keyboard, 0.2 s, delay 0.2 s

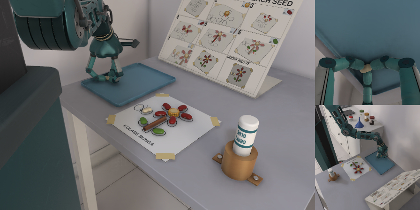R -149 365 746, 0 100 0, -25 0 -97, 16, tips 0 -16 135, 14 8 135, -14 8 135. Base. Camera 366, 2 52 85, 100 -3 0

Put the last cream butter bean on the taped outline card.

> d5 r25 s7 i4 e3 x15
